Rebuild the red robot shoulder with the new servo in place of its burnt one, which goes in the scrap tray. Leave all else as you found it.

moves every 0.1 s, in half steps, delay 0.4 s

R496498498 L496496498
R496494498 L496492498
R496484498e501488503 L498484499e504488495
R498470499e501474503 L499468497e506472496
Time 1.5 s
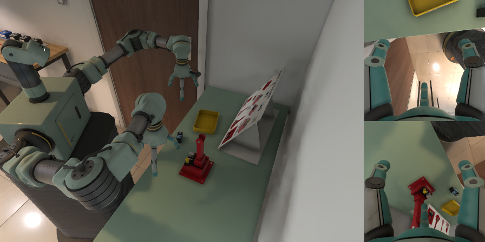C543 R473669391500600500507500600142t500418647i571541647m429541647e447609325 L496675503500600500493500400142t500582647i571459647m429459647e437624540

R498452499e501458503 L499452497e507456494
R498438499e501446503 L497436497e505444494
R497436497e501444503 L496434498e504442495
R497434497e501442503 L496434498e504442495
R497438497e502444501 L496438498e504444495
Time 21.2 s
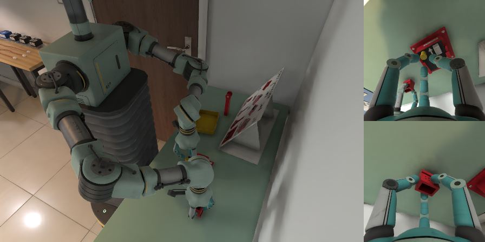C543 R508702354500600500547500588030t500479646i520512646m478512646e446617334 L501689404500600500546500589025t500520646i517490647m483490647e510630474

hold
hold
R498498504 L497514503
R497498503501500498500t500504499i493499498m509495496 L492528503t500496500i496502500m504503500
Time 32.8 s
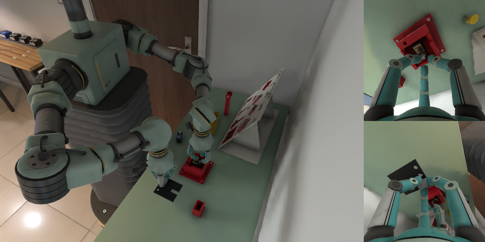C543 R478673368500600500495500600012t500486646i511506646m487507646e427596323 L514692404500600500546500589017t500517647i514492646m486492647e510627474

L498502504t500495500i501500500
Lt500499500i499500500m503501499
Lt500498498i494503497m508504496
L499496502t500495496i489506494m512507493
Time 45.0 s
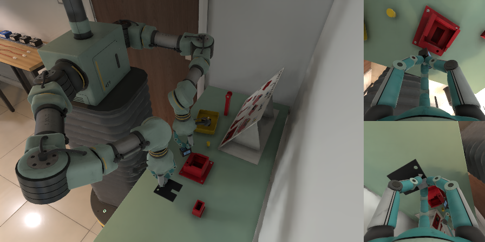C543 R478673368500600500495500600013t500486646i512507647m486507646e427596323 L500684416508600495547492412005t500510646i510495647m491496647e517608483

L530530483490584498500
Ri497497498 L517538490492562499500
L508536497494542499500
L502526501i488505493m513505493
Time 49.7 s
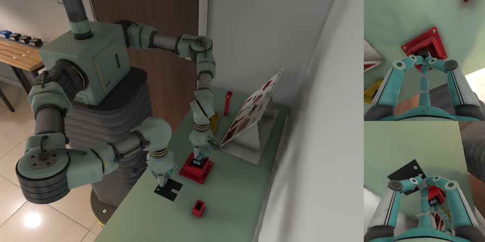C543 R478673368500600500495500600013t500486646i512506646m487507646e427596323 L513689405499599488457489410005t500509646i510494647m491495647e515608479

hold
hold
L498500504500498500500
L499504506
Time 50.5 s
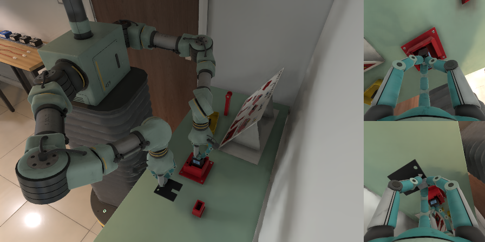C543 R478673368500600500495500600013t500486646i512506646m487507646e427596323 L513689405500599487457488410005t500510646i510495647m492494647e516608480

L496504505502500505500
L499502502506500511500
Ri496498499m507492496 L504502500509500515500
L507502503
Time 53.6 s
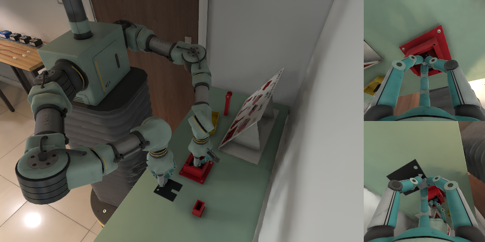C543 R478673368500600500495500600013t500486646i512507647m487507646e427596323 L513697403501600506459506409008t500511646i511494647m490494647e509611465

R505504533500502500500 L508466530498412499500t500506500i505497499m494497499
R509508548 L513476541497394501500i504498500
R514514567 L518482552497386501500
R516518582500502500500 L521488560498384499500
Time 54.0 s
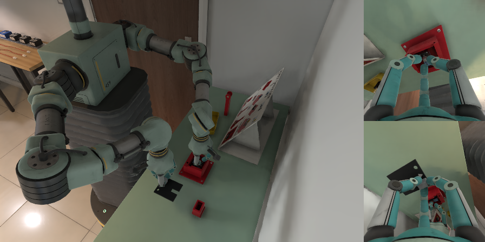C543 R478674368500600500496500600013t500486646i511507647m487507646e427596323 L513693403501600506465506407014t500514646i513492647m488492647e509609466

R516522591500504500500 L520492559498382499500
R519522594 L519494556499382497500
R519522596500504500500 L515496550499382497500
R518522598501504498500e585524555 L516496549499382497500
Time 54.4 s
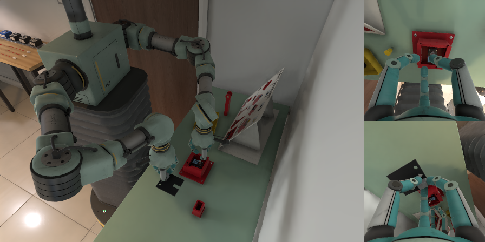C543 R479675375500600500496500600013t500486646i511507647m487507646e432598326 L515689409498600504518505402025t500520646i517490647m482490646e513607472

R520522599501506498500 L516496549499382497500
R520522599501506498500 L517496551499382497500
R520524599500506500500 L517498551499382497500
R520524599 L517500551499382497500e509534559
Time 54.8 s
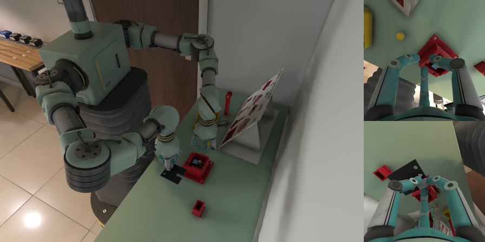C543 R482679389500600500498500600013t500486646i511507647m487507646e444601332 L519689417497600502572503431025t500520646i517490647m482490646e517608483

R518526593500504500500 L517502549501382498500e506534555
R517526584 L516506547501380498500
R513528569 L513510541501380498500
R508530552501502498500 L510514535501382498500
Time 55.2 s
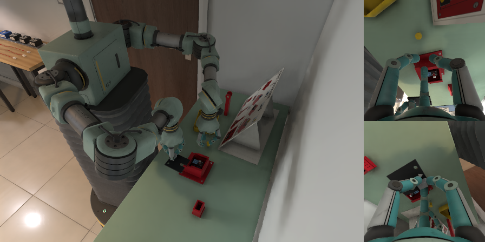C543 R486683404500600500501500600013t500486646i511507647m487507646e456605341 L521689425498600500599502487025t500520646i517490647m482490646e519611492

R503528532 L507520529503390499500
R500524515t499507497i496496497 L505522522503402499500
R499514506 L502526514503424499500
L501524507501448498500
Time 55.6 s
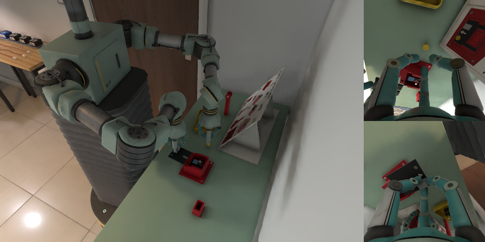C543 R488688417500600500503500600013t500486646i511507647m487507646e466610352 L524690432500600499588501548025t500520646i517490647m482490646e520616500

L500516504500470500500
L499508502
hold
hold
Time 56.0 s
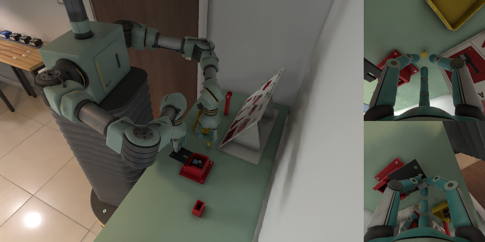C543 R489692420500600500503500600013t500485647i511506646m487507646e468614356 L525694435500600500553500585025t500520646i517490647m482490646e519622504

hold
hold
hold
hold
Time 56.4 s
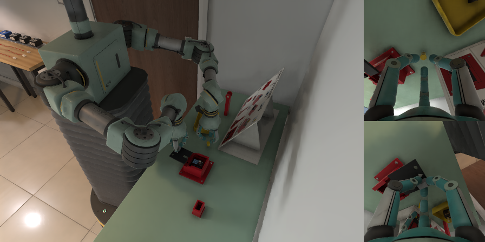C543 R489692420500600500503500600013t500485647i511506646m487507646e468614356 L525696435500600500545500589025t500520646i517490647m482490646e519624504

hold
R496498498 L496496498
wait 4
R502506505497500501500
R505514509496500500500
R510516507
R510512502t499508496i497498498
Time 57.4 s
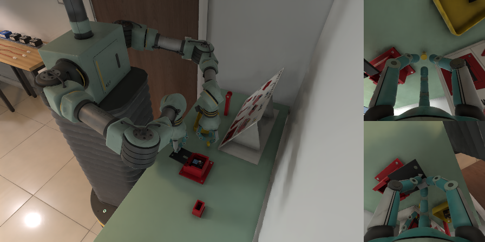C543 R489692420500600500503500600013t500485647i511506646m487507646e468614355 L525696435500600500545500589025t500520646i517490647m482490646e519624504

R511504500
R510500502
R510498502500498500500
R510498498
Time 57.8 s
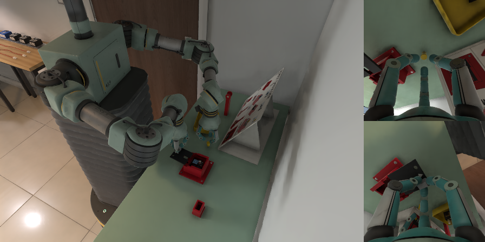C543 R490694420500600498503502600013t500485647i511506646m487507646e469615357 L525696435500600500545500589025t500520646i517490647m482490646e519624504

R509500491503492503500
R509500484504488506500
R508500482504486506500
R510500483503488503500
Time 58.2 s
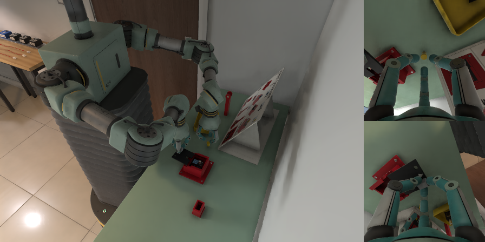C543 R492694420500600498503502600013t500486646i512507646m487507646e469616358 L525696435500600500545500589025t500520646i517490647m482490646e519624504

R508500486
R509498491500496500500
R507498494
hold
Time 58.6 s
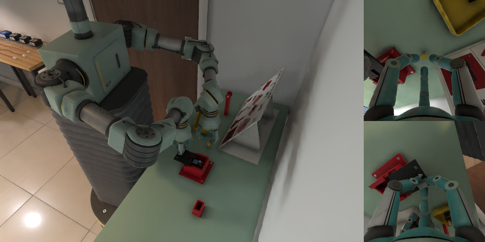C543 R493695418497600500497500600013t500486646i512507646m487507646e469615357 L525696435500600500545500589025t500520646i517490647m482490646e519624504

hold
hold
hold
L498510499
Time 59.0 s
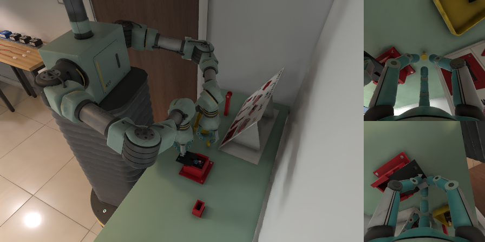C543 R495695417497600500495500600013t500486646i512506646m487508646e468615356 L525696435500600500545500589025t500520646i517490647m482490646e519624504

L498524499
L498538499
L497542501t500497500i496502500m503502500
L497536501t500496500m504502500
L498524499t500496500i495503500m504502500
L497514501t500496500i495503500m504502500
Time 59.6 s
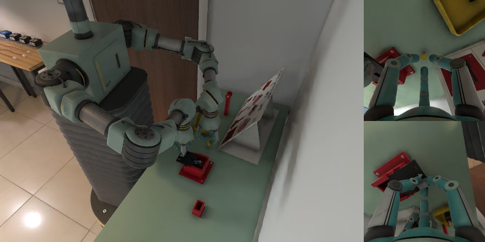C543 R495695417497600500495500600013t500486646i512506646m487508646e468615356 L525697435500600500545500589025t500520646i517490647m482490646e519625504

Lt500496500i495503500m504502500
Lt500496500i495503499m504503500
Lt500499500i498501499m501501500
Lt500497498i495503497m505503497
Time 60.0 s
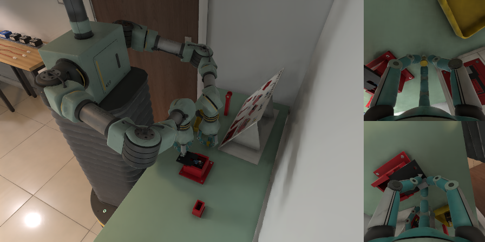C543 R495695417497600500495500600013t500486646i512506646m487508646e468615356 L525703435500600500545500589018t500517646i514492647m485491646e517629503

L499496502t500494497i491505495m509505495
L499484502t500492496i488507493m511506493
R500496500 L499468506t500494497i490505495m509505495
R509498495 L501448522t500496498i493504496m507504497
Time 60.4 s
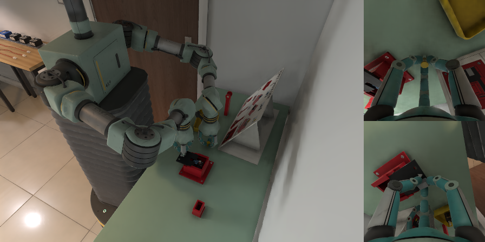C543 R495695417497600500495500600013t500486646i512506646m487508646e468615356 L525704435500600500545500589012t500514647i511494647m487493647e517629503

R520498489498502499500 L502436540
R530498483497504497500 L503438547
R535498481497504497500 L503448543t500495498
R532500482497506497500 L500466529
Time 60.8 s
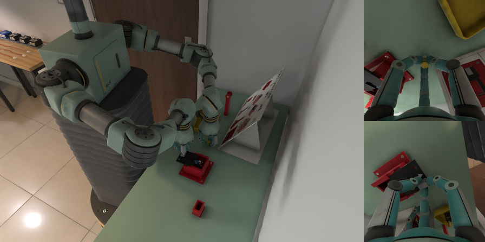C543 R495695417497600500495500600013t500486646i512506646m487508646e468615356 L525703435500600500545500589009t500513646i510495646m488493646e518629504

R530500483
R522500486499504497500i496499499m507492495
R516498489t500505498i497499499m505494497
R508496492t500502499i499499499m502498499
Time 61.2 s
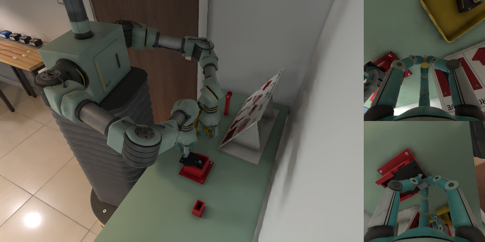C543 R499695415498600499496501600013t500486646i512507646m487508646e468614356 L526694441500600500545500589010t500513646i510495646m488493646e519623510

Rt500499500i501500500m499500500
Rt500498500i502501500m498501500
R498494499t500496500i503501500m497501500
R498484499t500495500i504502500m496501500
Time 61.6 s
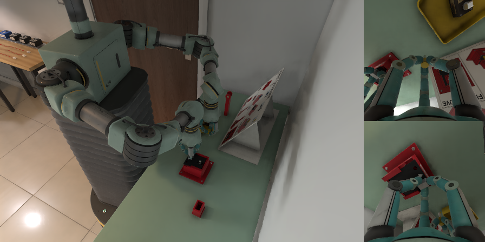C543 R503695413499600499498501600013t500486646i512507646m487508646e469614357 L526692443500600500545500589010t500513646i510495646m488493646e520621512

R497472497 L498496499
R499456478500506500500e492464483 L492488492
R502450452500512500500t500497500i504502500m497501500e478462466 L484478482
R504460417501520498500t500488500i510506500m490505500e460470447 L464470453
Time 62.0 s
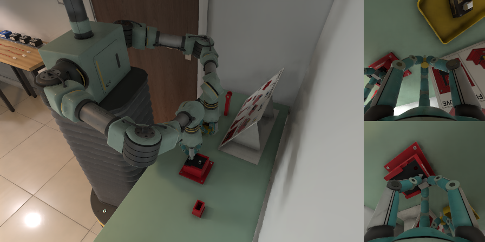C543 R504695412499600499498501600018t500484646i514508647m485510647e469614356 L526692443500600500545500589010t500513646i510495646m488493646e520621512

R504476388500526500500i510506500e447486437 L445468423
R506492369500530500500e440494434 L427472398
R506500360500534500500e438502437 L417476382
R506504360501536498500e438500442 L412478378
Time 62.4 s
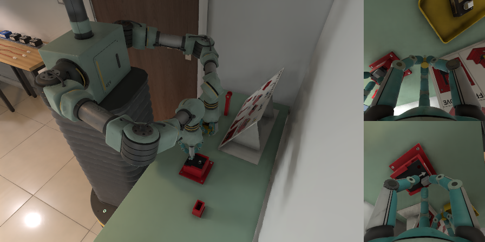C543 R504690410499600498501502600025t500480646i518510647m482511647e468610354 L525691442500600500545500589010t500513646i510495646m488493646e520621511

R506504360501538498500e439502446 L410482377
R506504360500536500500 L417496386
R506504365500534500500 L428514402i493503497m507503496
R505508375500530500500 L451530434
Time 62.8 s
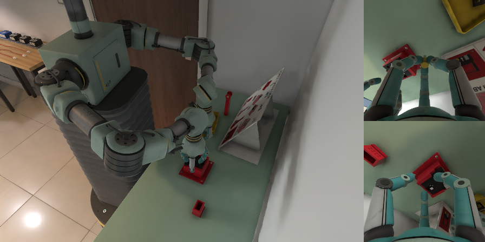C543 R506688391499600499515501599047t500468646i527516647m473516647e459608344 L517687429500600500545500589010t500513646i510495646m488493646e519620498

R504514392500524500500 L471536463
R504520423500518500500 L488528488
R503522455498512499500 L496514498498502499500
R500518480
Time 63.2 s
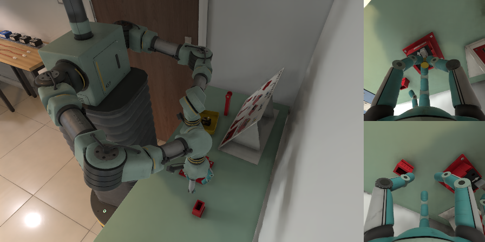C543 R507689370499600500534501594048t500468646i528516647m473516647e450608336 L504686410500600500545500589010t500513646i510495646m488493646e514620479

R498510495498504499500
hold
hold
hold
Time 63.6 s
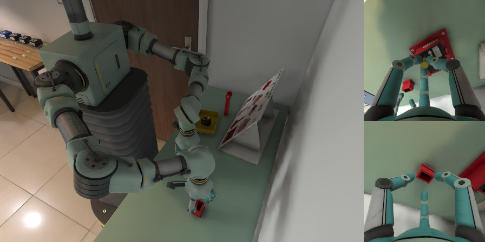C543 R508691356499600500544500590048t500468646i528516647m473516647e445610333 L501691405500600500545500589010t500513646i510494647m488493646e511624474

hold
hold
hold
L498498504
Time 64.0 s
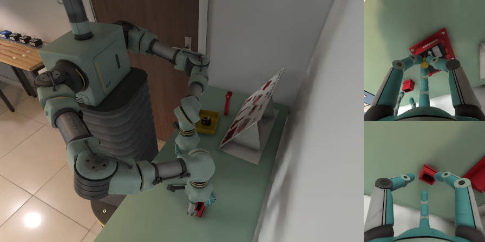C543 R508694354499600500546500589048t500468646i528516647m473516647e445611333 L501691405500600500546500589010t500513646i510494647m488493646e511624474

R500496504
hold
L498498504
R500496504
R498496504
L498498504
hold
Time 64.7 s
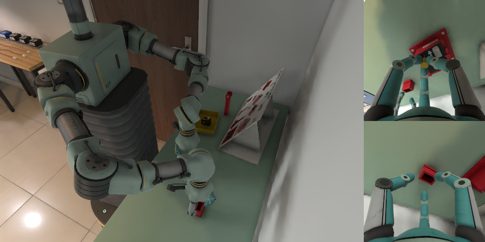C543 R508694354499600500546500589048t500468646i528516647m473516647e445611333 L501691405500600500546500589010t500513646i510494647m488493646e511624474

hold
L498500504502500501500
L497500501501498503500
L496500500500498504500i492503496
L496502500500500504500t500494497i491504495m508505496
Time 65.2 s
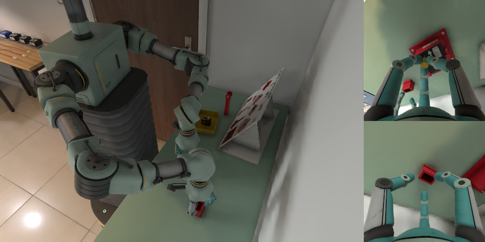C543 R509694354499600500546500589048t500468646i528516647m473516647e445611333 L501691405500600500546500589010t500513646i510494647m488493646e511624475

L496504500500500504500i490504495
L496506500t500493497i489505494m510506495
L495510502
L498498504500500500500
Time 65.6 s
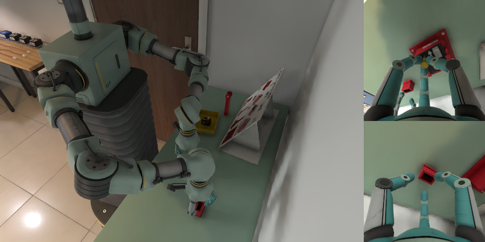C543 R508693354499600500546500589048t500468646i528516647m473516647e445611333 L501691405499600500545500589010t500513646i510494647m488493646e511624474

L498496504
hold
hold
hold
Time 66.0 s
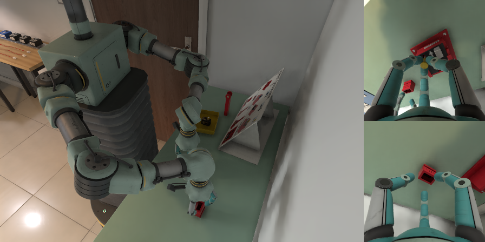C543 R508693354499600500546501589048t500468646i528516647m473516647e445611333 L500691405498600500545501589009t500512645i510494646m488493646e511625474

hold
Lt500495497i491504495m509504495
L497498501499500502500t500496498i493503496m507503496
L497496501498500504500
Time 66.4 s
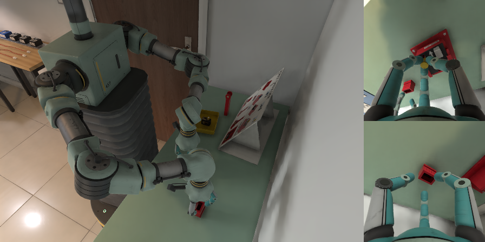C543 R509694354499600500546500589048t500468646i528516647m473516647e445611333 L500691405498600501545501589009t500512646i510494646m488493646e511624474

L499492502498500505500
L498490504497500507500m507504497
L498490504496500509500
L497492503496500509500
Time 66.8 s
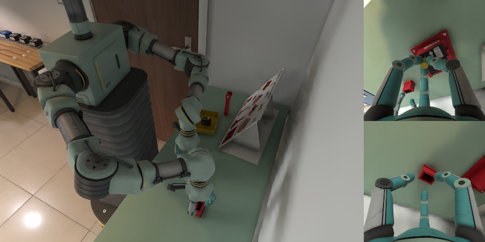C543 R508693354499600500546500589048t500468646i528516647m473516647e445611333 L500691405498600500545501589009t500513646i510494646m488493646e511625474

L497494503499502508500
L497494503499502506500
hold
L499496502499500502500
